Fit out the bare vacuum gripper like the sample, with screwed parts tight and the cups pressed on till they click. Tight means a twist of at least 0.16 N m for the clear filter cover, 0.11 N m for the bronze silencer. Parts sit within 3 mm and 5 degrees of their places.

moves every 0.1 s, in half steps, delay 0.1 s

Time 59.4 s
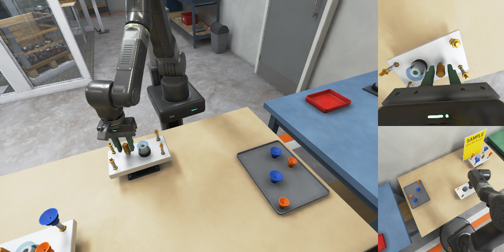C541 R439627363500600501402500482032e466506425

R501498503498408499500
R501498503500400500500
R501498503500398500500
R501498503500398500500
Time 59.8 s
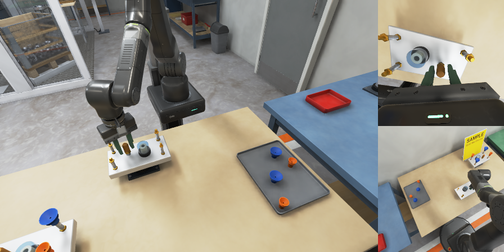C541 R439627363500600500437500423032e466505426

R501498503500398500500
R502500501500396500500
R502500501500396500500
R501498503500398500500
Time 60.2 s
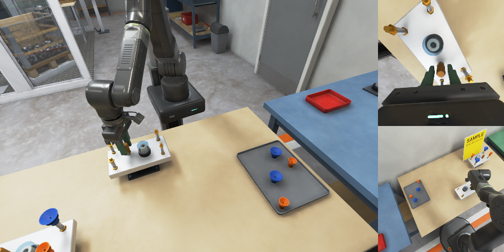C541 R439627363500600500510500400032e466505425

R501498503500398500500
R501498503500398500500
R501498503500398500500
R501498503500398500500
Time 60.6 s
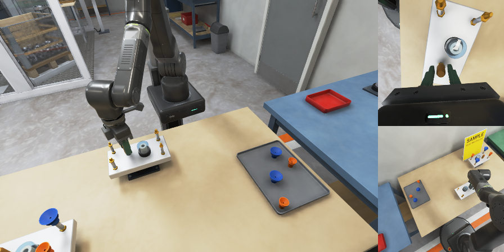C541 R439627363500600500577500436032e466505425

R501500503500398500500
R502500501498398499500
R502498501498396499500
R501498503499396502500
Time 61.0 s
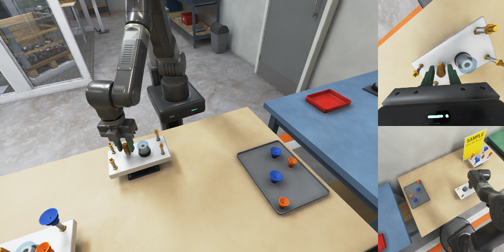C541 R439627363501600500600499509032e466505425

R501498503499398502500
R501498503500398500500
R501498503500398500500
R501498503500398500500
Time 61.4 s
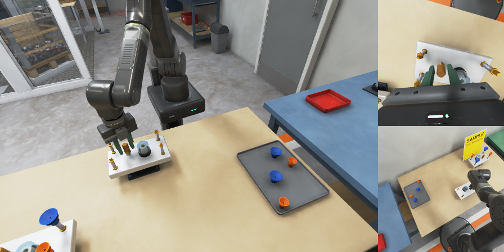C541 R439627363500600500564500577032e466505426

R501498503500398500500
R501498503500398500500
R501500503499398502500
R502500501499398502500
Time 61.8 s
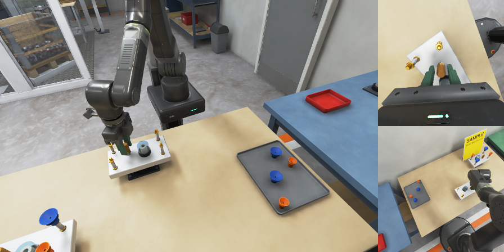C541 R439627363500600500492500600032e466505425

R502498501500396500500
R501498503500396500500
R501498503500402500477
R501498503500424500500
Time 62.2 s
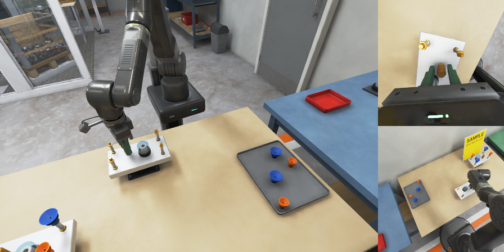C541 R439627363500600500424500565032e466505425

R501498503500448500500
R501498503498474499500
R501498503498492499500
hold
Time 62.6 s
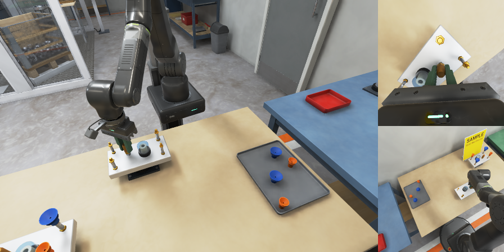C541 R439627363500600500407500537019e466505426

R501498503500500500500
hold
hold
R501498503500524500500
R501498503500552500500
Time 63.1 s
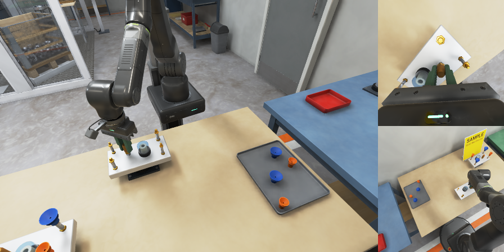C541 R439627363500600500410500543019e466505426

R501498503500576500500
R501500503500594500500
R501500503500600500500
R501500503500602500500
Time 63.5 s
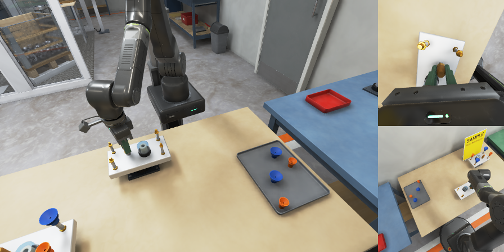C541 R439627363500600500455500589019e466505425

R501500503500602500500
R501500503500602500500
R502500501500604500500
R502500501500604500500
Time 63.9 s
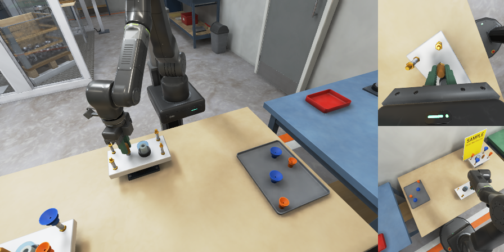C541 R439627363500600500532500595019e466505425

R502500501500602500500
R502500501500602500500
R502500501500602500500
R502500501500602500500
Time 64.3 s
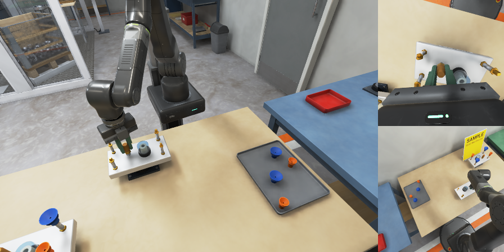C541 R439627363500600500584500554019e466505425

R502500501500604500500
R502500501500604500500
R500500500500602500500
R500500500500602500500
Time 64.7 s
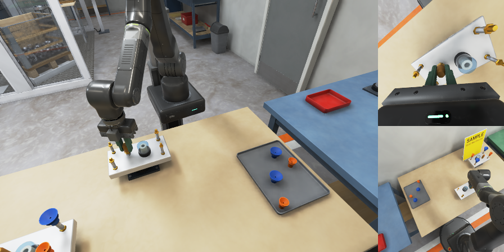C541 R439627363500600500598500478019e466505425

R500500500500602500500
R500500500500602500500
R500500500500604500500
R500500500500604500500
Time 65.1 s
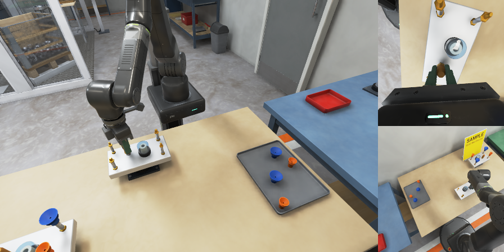C541 R439627363500600500554500416019e466505425

R499500502500602500500
R499500502500602500500
R499500502500604500500
R499500502500604500500
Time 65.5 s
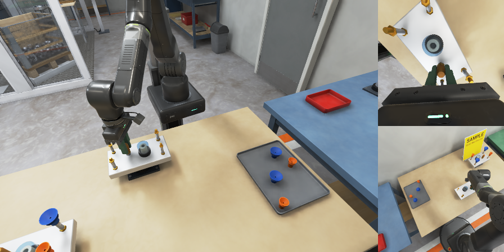C541 R439628363500600500469500405019e466505425

R499500502500602500500
R501500503500602500500
R501500503500602500500
R501500503500598500513
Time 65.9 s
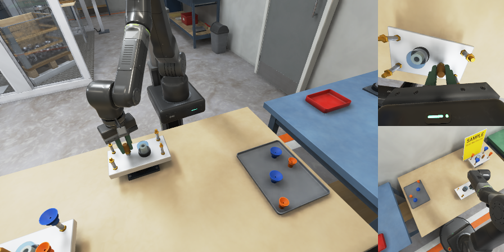C541 R439628363500600500411500454019e466505425

R501500503500578500500
R501500503500552500500
R501498503500526500500
R501498503500508500500
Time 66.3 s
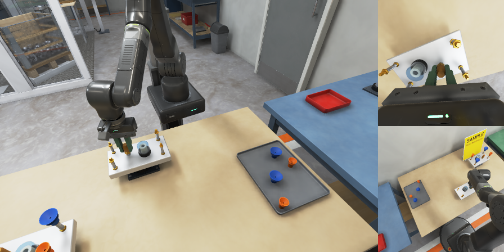C541 R439628363500600500400500495032e466505425

hold
hold
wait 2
R501500503500476500500
R501500503500450500500
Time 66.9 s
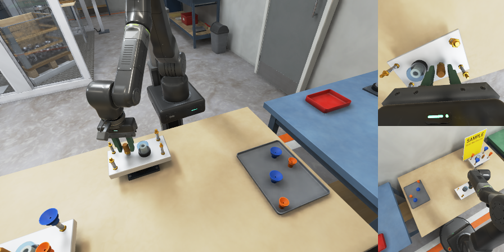C541 R439628363500600500401500488032e466505425

R501498503500424500500
R501498503500406500500
R502498501500400500500
R502498501500398500500
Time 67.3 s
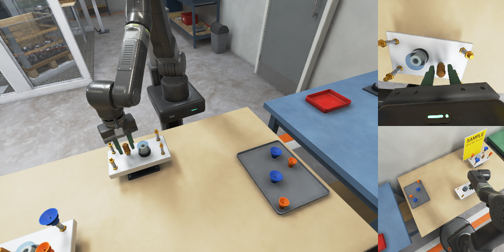C541 R439628363500600500429500430032e466506425

R501498503498398499500
R501498503498398499500
R501498503500396500500
R501500503500396500500
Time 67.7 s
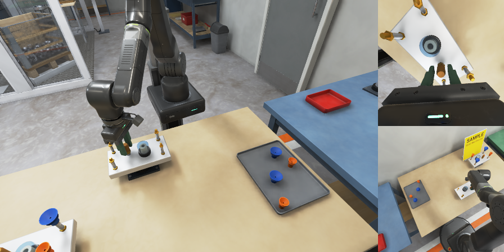C541 R439628363500600500500500400032e466505425

R501500503500398500500
R501498503500398500500
R502498501500398500500
R501498503500398500500
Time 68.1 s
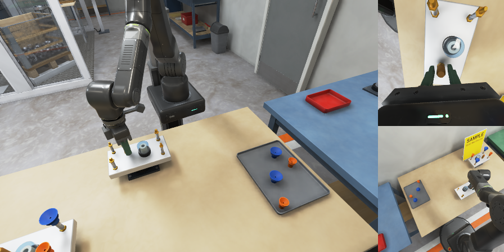C541 R439628363500600500570500429032e466505425

R501498503499398502500
R501498503499398502500
R501498503500396500500
R501500503500396500500
